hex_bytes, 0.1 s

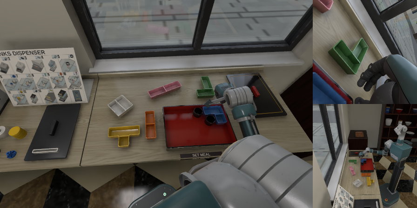R 325 600 436, 31 94 12, -13 -8 99, 17, tips 15 31 124, 24 62 125, 7 62 125, -10 40 66, -21 40 59. Base. Head -29 56. Camera 701, 0 83 56, 100 0 0

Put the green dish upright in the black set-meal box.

7FB9298168027F1826D31800800800800800800800800800800800800800800800800800800800800
